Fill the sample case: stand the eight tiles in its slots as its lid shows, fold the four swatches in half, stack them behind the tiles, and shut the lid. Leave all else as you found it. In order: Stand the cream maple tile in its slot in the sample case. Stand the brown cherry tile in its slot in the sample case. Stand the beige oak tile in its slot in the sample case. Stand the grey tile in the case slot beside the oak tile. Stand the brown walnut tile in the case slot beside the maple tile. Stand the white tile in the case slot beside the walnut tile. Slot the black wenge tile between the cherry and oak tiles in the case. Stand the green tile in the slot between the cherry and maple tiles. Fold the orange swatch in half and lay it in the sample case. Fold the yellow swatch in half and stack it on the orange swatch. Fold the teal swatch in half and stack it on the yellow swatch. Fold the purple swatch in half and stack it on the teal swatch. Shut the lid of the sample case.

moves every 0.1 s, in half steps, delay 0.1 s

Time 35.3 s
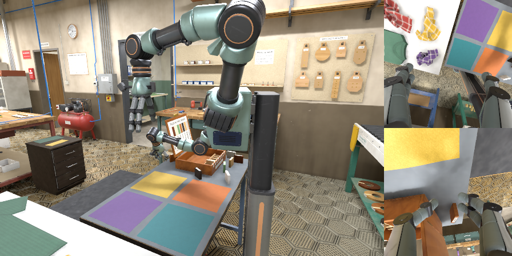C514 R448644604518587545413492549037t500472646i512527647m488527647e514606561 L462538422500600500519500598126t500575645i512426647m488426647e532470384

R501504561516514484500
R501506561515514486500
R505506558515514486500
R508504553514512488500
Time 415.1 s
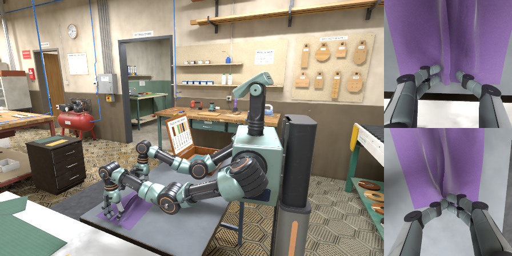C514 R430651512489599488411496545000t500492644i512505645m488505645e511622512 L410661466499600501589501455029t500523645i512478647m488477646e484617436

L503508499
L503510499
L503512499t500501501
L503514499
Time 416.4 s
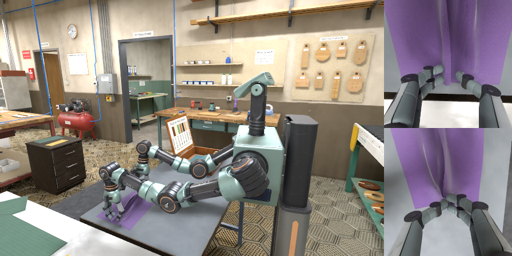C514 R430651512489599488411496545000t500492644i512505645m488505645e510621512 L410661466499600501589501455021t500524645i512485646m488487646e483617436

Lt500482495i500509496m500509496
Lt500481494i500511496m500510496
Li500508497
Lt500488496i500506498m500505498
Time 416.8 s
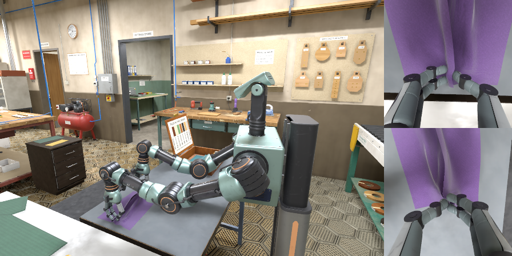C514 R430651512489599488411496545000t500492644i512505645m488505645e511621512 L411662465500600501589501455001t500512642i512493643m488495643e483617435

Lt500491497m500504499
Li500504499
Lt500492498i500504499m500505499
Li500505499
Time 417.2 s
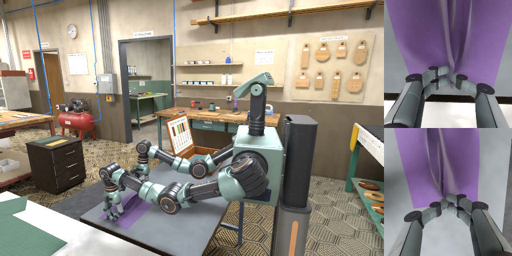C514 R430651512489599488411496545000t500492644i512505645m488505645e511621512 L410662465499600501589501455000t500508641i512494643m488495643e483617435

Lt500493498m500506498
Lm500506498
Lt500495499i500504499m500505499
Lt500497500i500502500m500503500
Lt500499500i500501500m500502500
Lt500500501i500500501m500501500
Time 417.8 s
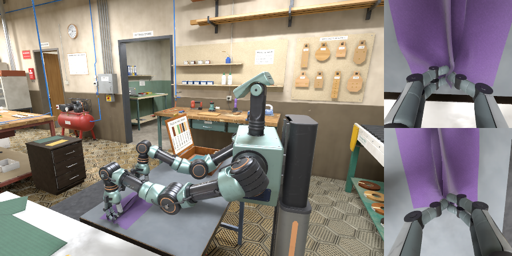C514 R430651512489599488411496545000t500492644i512505645m488505645e511621512 L410662465498600501589502455000t500508643i512493644m488495644e483617435

Lt500502502i500499501m500500501
Lt500503502i500498501m500499501
Lt500503502
Lt500503502i500497501m500498501
hold
Lt500500501i500500501m500501500
Lt500496499i500504499m500504499
Lt500494498i500505498m500506498
Lt500493498i500505498
L504510499i500505498m500506498
hold
L504508501i500506498
L504506501
Lm500507498
L504504499t500493497
hold
L504502499
hold
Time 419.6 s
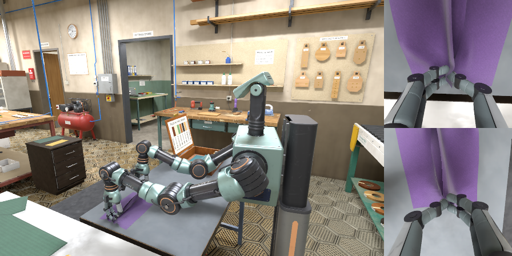C514 R430651512489599488411496545000t500492644i512505645m488505645e511622512 L410661465499600501589502455000t500508643i512495645m488495645e483618435

Lm500507497
hold
hold
L504502501
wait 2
L504498499
L504494499
L504492499
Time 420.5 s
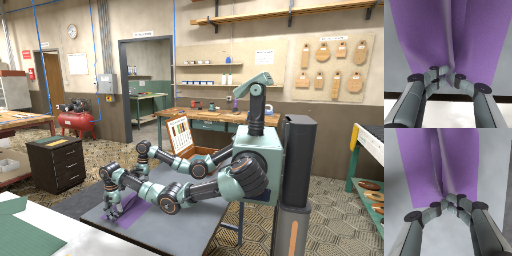C514 R430651512489599488411496545000t500492644i512505645m488505645e511622512 L410661465499600501589501455000t500508643i512495645m488495645e484618436

L502488501i500506498
L502484501502500501500
L503482499
L501482496504498501500t500492497m500507497
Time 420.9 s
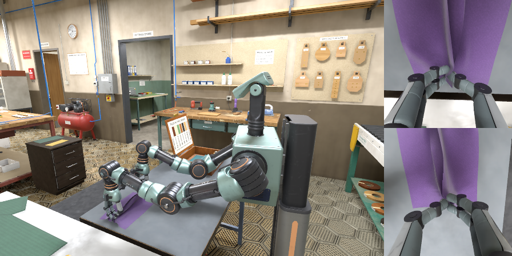C514 R430651512489599488411496545000t500492644i512505645m488505645e511622512 L410659466499600502589502455000t500508643i512495645m488495645e483617435

L501480496504498499500
L501480498504498499500
L503480499504498499500i500506497m500508497
L503480499506498500500i500507497
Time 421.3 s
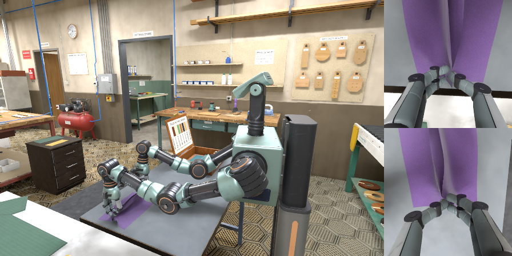C514 R430651512489599488411496545000t500492644i512505645m488505645e511622512 L410656465499600505590503456000t500507643i512495645m488495645e483617435

L501478498506498500500t500492496
L501484498
hold
hold
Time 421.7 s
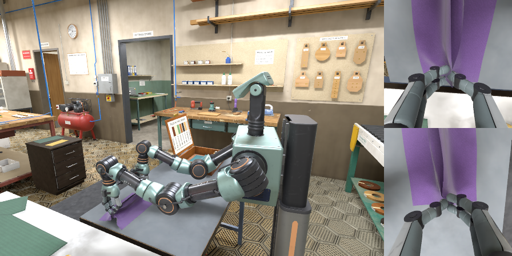C514 R430651512489599488411496545000t500492644i512505645m488505645e511622512 L410652465499600508590504457000t500507644i512495645m488495646e482616434

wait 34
R502496501 L503494499
R502488501e499488504 L503488499e498486499
R504476501e499476504 L502476501e498474499
R504464499e499464502 L504464501e498460499
R504454499e499456502 L504452499e498452499
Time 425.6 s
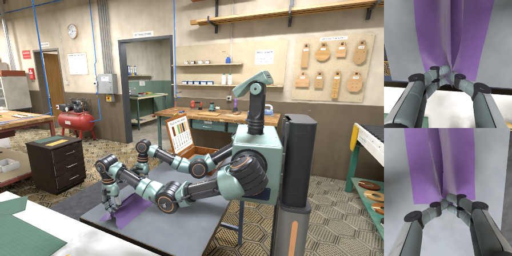C514 R430648512489599488411496545000t500492644i512505645m488505645e511618512 L409649465499600508590504457000t500507644i512495645m488495646e482612434

R503444499e495448503 L503444499e496448499
R502444501e494450505 L503444499e496448501
R500450500e497452503 L502450501e496450501
R502458501e499456504 L504458501e498454499
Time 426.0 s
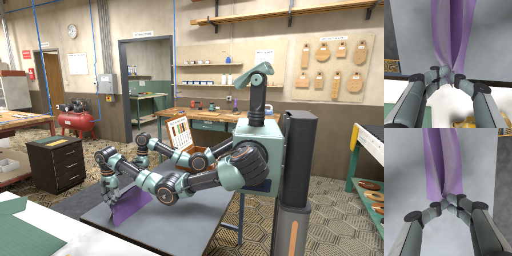C514 R430638512489599488411496545000t500492644i512505645m488505645e510608512 L410639465499600508590504457000t500507644i512495645m488495646e482603434

R503458499e499456504 L504458499e498454499
R503454499e499454504 L503454499e498452499
R503456499e499456504 L503456499e496452499
R502456501e499456504 L503456499e496454499
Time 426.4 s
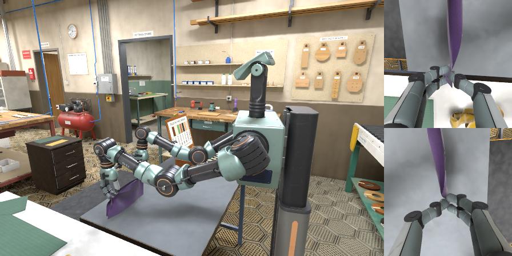C514 R430629512489599488411496545000t500492644i512505645m488505645e510599512 L410630465499600508590504457000t500507644i512495645m488495646e482594434

R502460501e499458504 L504460499e498456499
R502458501e499456504 L502458501e498454499
R504458501e499456504 L502458501e498454499
R504456501e499456504 L503456499e496454499
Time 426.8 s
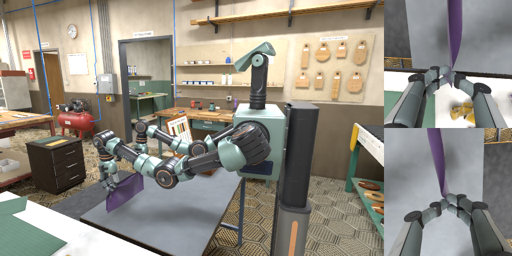C514 R430621512489599488411496545000t500492644i512505645m488505645e510591512 L409622465499600508590504457000t500507644i512495645m488495646e482586434

R504458499e499456504 L504458499e498454499
R503456499e499454504 L504456499e498452499
R503456499e499454504 L504456501e498452499
R502464501e499456504 L502462501e498454499
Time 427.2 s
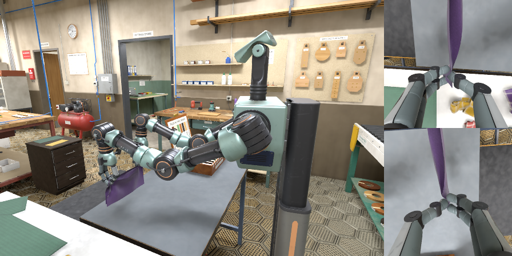C514 R430612512489599488411496545000t500492644i512505645m488505645e510582512 L410613465499600508590504457000t500507644i512495645m488495646e482577434

R503478499e501470503 L503478499e499466497
L503490499
hold
hold
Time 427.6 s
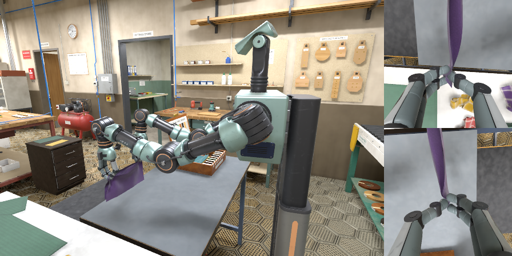C514 R430609512489599488411496545000t500492644i512505645m488505645e511579512 L410610465499600508590504457000t500507644i512495645m488495646e482573434

R504496501
hold
hold
hold
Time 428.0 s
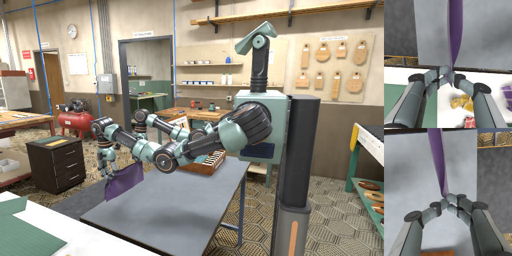C514 R430609512489599488411496545000t500492644i512505645m488505645e511579512 L410609465499600508590504457000t500507644i512495645m488495646e482573434

hold
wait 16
R502496507501496504500 L508498507503496503500
R503496516502492507500 L513498512505494506500
R503498522504492508500 L516500516505492506500
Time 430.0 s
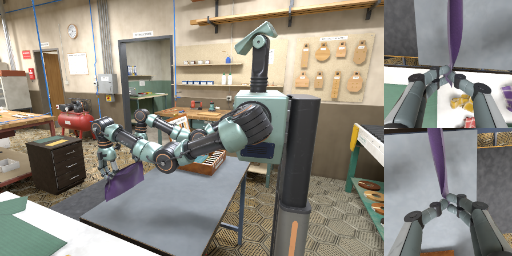C514 R430608513487599489410493542000t500492644i512505645m488505645e511580512 L410610466497600510591506460000t500507644i512495645m488495646e484576434

R503498522506492506500 L516498516504492508500
R503498522506490506500 L516500516506492508500
R504498520504490508500 L516500516506494506500
R504498520504492508500 L514500515505494506500
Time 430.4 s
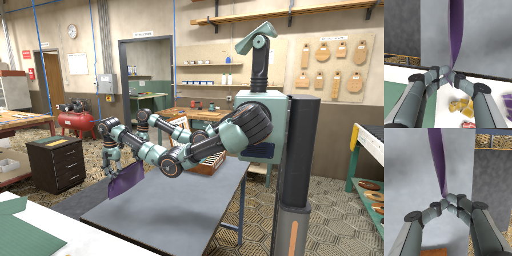C514 R430608518484598491408488537000t500492643i512505645m488505645e513582513 L413610469492599512593512464000t500507644i512495645m488495646e488581436

R504496520504492508500 L514500515505492506500
R502496520504490508500 L514498515506492508500
R502498520504490508500 L517500514506492508500
R504498520506492506500 L516500516504492508500
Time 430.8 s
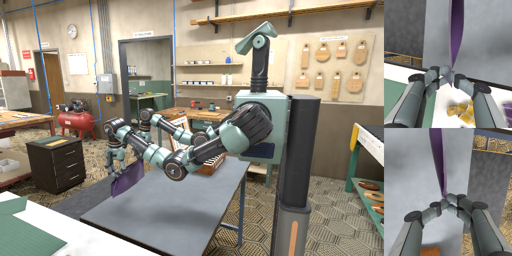C514 R430608522479598492406483531000t500492643i512505645m488505645e514584515 L415610472487598516594517470000t500507644i512495645m488495646e492585438

R504498520506492506500 L514500515505494506500
R502496513503494505500 L508498509503496503500
hold
R503498499
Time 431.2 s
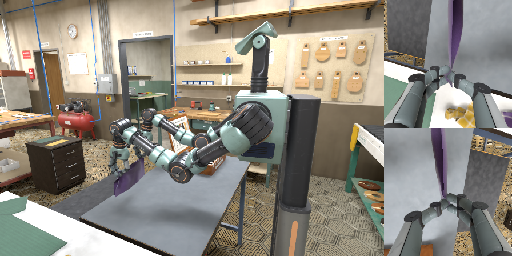C514 R430608525476597494406478526000t500492643i512505645m488505645e515586516 L417610475483597517594521474000t500507644i512495645m488495646e495587439

L503498499
hold
hold
hold
hold
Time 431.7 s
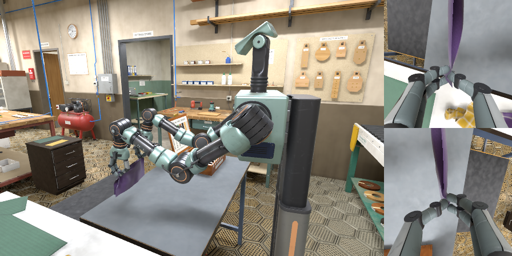C514 R430608525476597494406478526000t500492643i512505645m488505645e515586516 L417610475483597517594521474000t500507644i512495645m488495646e495587439

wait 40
B499497500
B498491498
B496483497
B494475495
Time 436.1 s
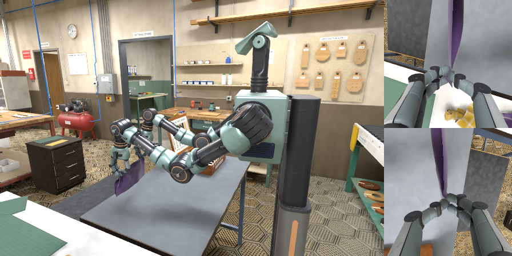C514 R432608528476597494406478526000t500492643i512505645m488505645e517586519 L418610478483597518594521474000t500507644i512495645m488495646e496587443

B492467494
B490459493
B489452492
B487446490
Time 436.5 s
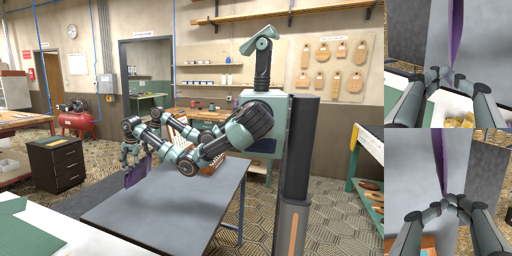C514 R441608546476597495406478528000t500492643i512505645m488505645e526586535 L427610496484597518594521472000t500507644i512495645m488495646e504587459

B486442489
B485437489
B484432488
B483430487
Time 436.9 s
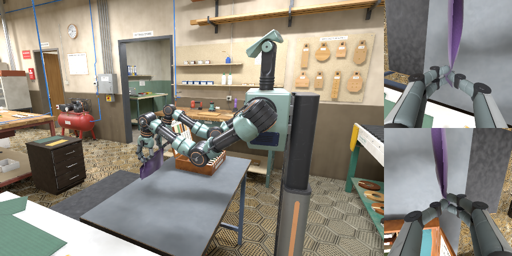C514 R457608573476597495407478531000t500492643i512505645m488505645e542586559 L441610524484597518593521469000t500507644i512495645m488495646e517587484

B482428487
B482426487
B482427487
B482429486
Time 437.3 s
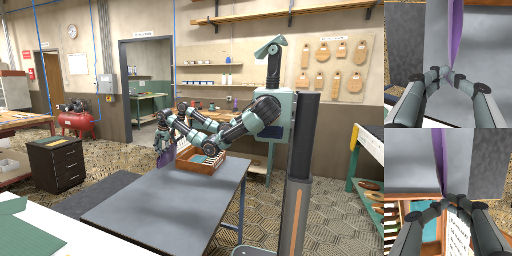C514 R477608605476597496409478534000t500492643i512505645m488505645e560586588 L459610556485597519591521465000t500507644i512495645m488495646e533587513

B482430487
B483432488
B485437489
B487444489
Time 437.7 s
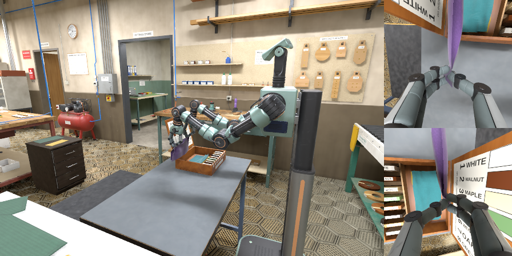C514 R497608633475597497410478538000t500492643i512505645m488505645e579586613 L477610586485597519590521462000t500507644i512495645m488495646e549587540

B488448490
B489455492
B490461493
B492470494
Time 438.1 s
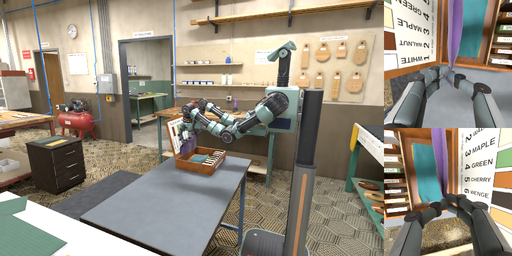C514 R510608653475597497411478540000t500492643i512505645m488505645e593586630 L489610606486597519589521460000t500507644i512495645m488495646e561586558

B494476496
B497485498
hold
hold
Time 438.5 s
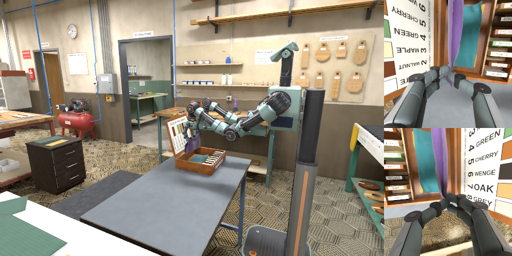C514 R516608660475597497411478541000t500492643i512505645m488505645e598586637 L494610613486597520589521459000t500507644i512495645m488495646e565586564

hold
hold
hold
hold
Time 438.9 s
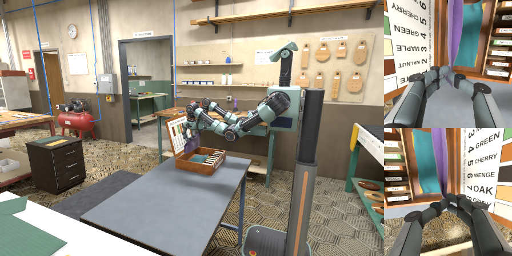C514 R515608659475597498411478540000t500492643i512505645m488505645e598586636 L494610612486597520589521459000t500507644i512495645m488495646e565587564

hold
hold
hold
hold
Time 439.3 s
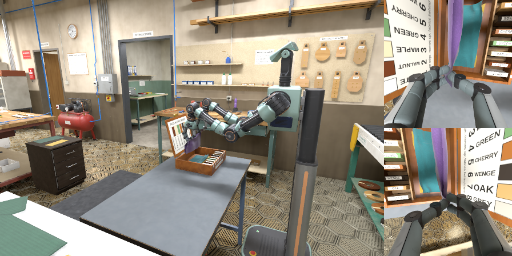C514 R515608659475597498411478540000t500492643i512505645m488505645e598586636 L494610612486597520589521459000t500507644i512495645m488495646e565587564

hold
hold
hold
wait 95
R495512503501500503500 L494512505501500503500
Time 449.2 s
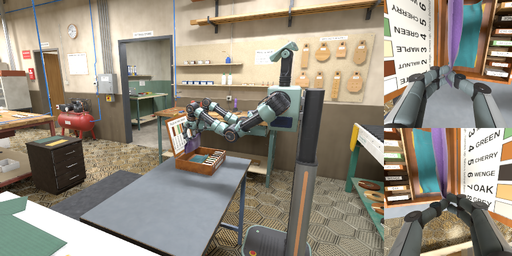C514 R515608659475597498411478540000t500492643i512505645m488505645e598586636 L494610612486597520589521459000t500507644i512495645m488495646e565587564

R489524509 L487526508503500505500
R486532512501502504500 L482534511503500505500
R484530512503502505500 L482532511503502505500
R487532508 L484530510
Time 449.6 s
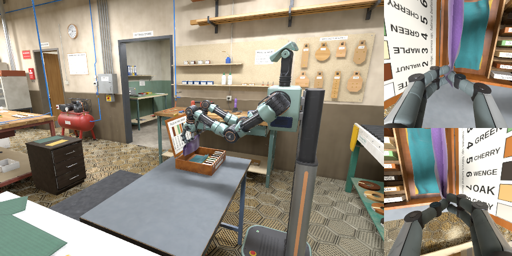C514 R512614661473596499412476541000t500492643i512505645m488505645e598586638 L490617614484596521588524459000t500507644i512495645m488495646e565587563

R491528508503500503500 L489530507501500504500
R494528505 L492528504
R497528503 L497528501
R495526503 L496526501
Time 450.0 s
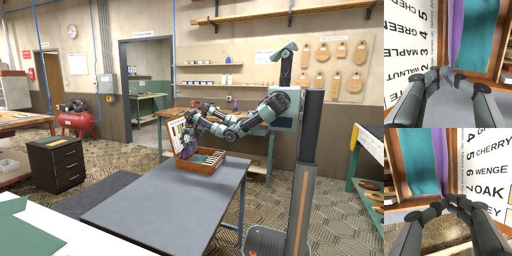C514 R510621662472596500412474541000t500492643i512505645m488505645e599587638 L488623616482596522588526459000t500507644i512495645m488495646e565587563

R495524503 L493524502
R492518504 L491520503
R490516505 L491518503
R490514505 L492516504
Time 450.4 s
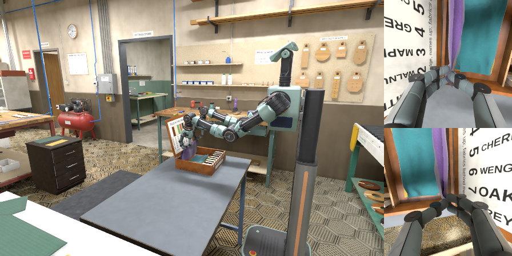C514 R508625664472596500412474541000t500492643i512505645m488505645e598586639 L486628616482596521588526459000t500507644i512495645m488495646e563586562

R492518504 L494516505
R497518501 L497518501
R503518499 L503520499
R508518496 L508518496
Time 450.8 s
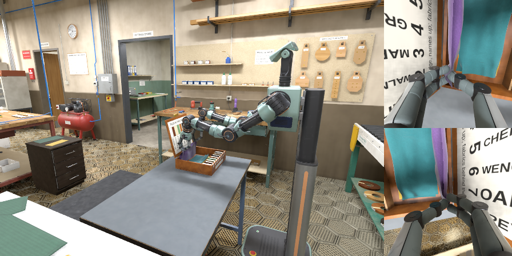C514 R507629664472596500412474541000t500492643i512505645m488505645e598586640 L485632617482596522588526459000t500507644i512495645m488495646e563586562

R510518495498500499500 L510516495501500498500
R509510497 L508508496
hold
R503498499 L503498499
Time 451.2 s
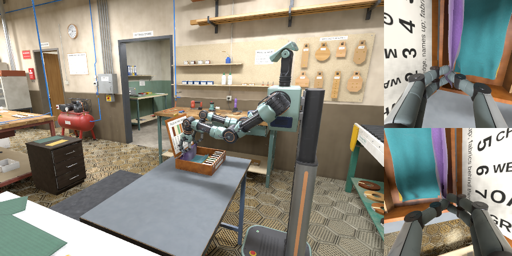C514 R508632664472596499412475541000t500492643i512505645m488505645e599587640 L486635617483596522588525459000t500507644i512495645m488495646e563587562

hold
hold
hold
hold
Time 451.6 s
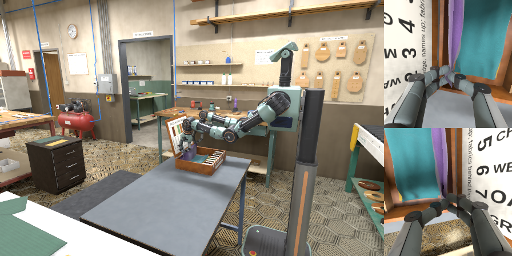C514 R508632663472596499412475541000t500492643i512505645m488505645e599587640 L486635617483596522588525459000t500507644i512495645m488495646e563587562

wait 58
R509506497499500497500 L508506496499500497500
R515512492499500496500 L514512494
R519518492497500495500 L518516491497500495500
R522516490497500495500 L519514492497500495500
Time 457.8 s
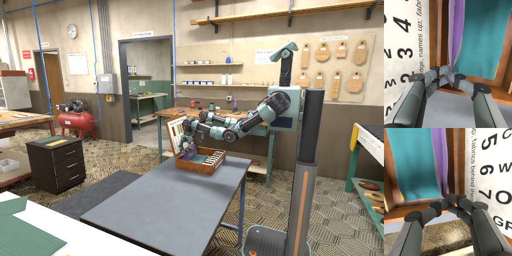C514 R509634663474597499412477541000t500492643i512505645m488505645e600588639 L487637616484596521588524459000t500507644i512495645m488495646e564588561

R524518491497500495500 L520516490497500495500
R523520488498500493500 L522518490498500493500
R523520488498500493500 L520516490496500492500
R525520487496500492500 L522518490496500492500
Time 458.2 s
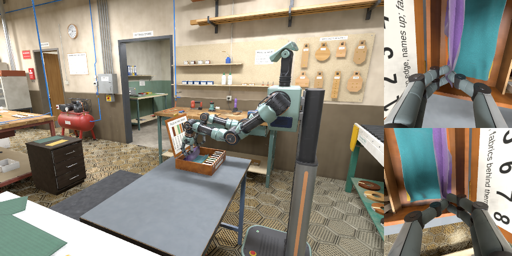C514 R514638661478598497411482541000t500492643i512505645m488505645e602591638 L491640614489597519589519459000t500507644i512495645m488495646e566590561

R525522487495500494500 L523520488495500494500
R525522489497500495500 L525520489497500495500
R525522489498500493500 L522518490498500493500
R525522489498500493500 L522518490498500493500
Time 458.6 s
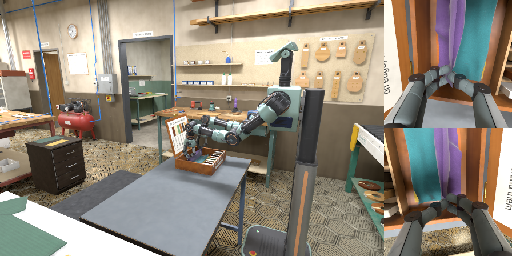C514 R518643658482598495410486542000t500492643i512505645m488505645e604593637 L495645612493598517590514458000t500507644i512495645m488495646e568592560

R525524487496500492500 L520518490496500492500
R525522487496500492500 L520520490496500492500
R525520489496500492500 L520518490497500495500
R525522489497500495500 L523518488497500495500
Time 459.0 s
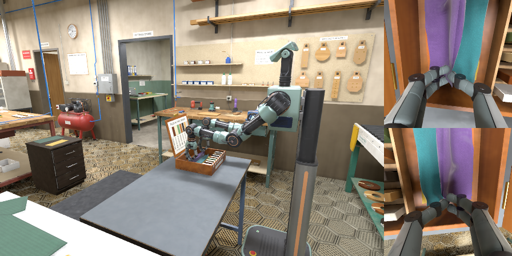C514 R523648656488599492410492542000t500492643i512505645m488505645e606595636 L499649610498599514590508458000t500507644i512495645m488495646e569593559

R524522491497500495500 L522516490497500495500
R520518490497500495500 L519516492498500493500
R518516491497500495500 L515516492497500495500
R515516492497500495500 L513514494497500495500
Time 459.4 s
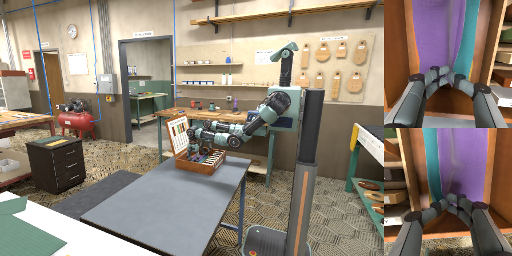C514 R527653654492599490409496542000t500492643i512505645m488505645e608597635 L503653608502599513591504458000t500507644i512495645m488495646e570595559

R512510495 L510508495
L505500497
hold
hold
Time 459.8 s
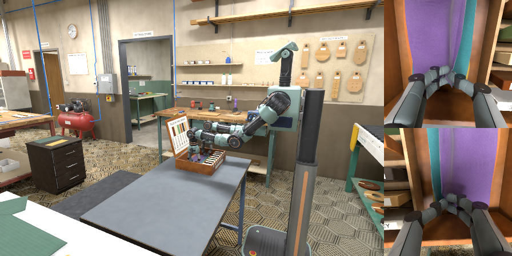C514 R529655653493599489409498542000t500492643i512505645m488505645e609598635 L504655608504599512591502458000t500507644i512495645m488495646e570595559

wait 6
Rt500503498i500499499m500499499 Lt500497498i500501499m500503498
Rt500493501i500509501m500510501 Lt500508501i500490501m500491501
Rt500484502i500517502m500518502 Lt500516502i500482501m500482501
Rt500483503i500518502m500518502 Lt500517502i500482501m500481501
Rt500489501i500512501 Li500488501m500487500
